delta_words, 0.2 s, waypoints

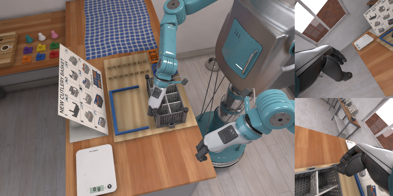R 1 875 519, 0 100 0, -55 0 -84, 15, tips 15 31 124, 21 62 125, 4 61 125. L 155 634 239, 0 100 0, 95 0 33, 40, tips 15 -19 124, 21 -74 125, 4 -74 125. Base. Camera 1027, -4 83 56, 100 5 0

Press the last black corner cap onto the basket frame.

R right 2 down 4 near 8 tipaway 0 close 14t500509498i500496499m500497499 L up 1 near 1 ccw 1 close 1t500500500i500500500m500500500 B500500500
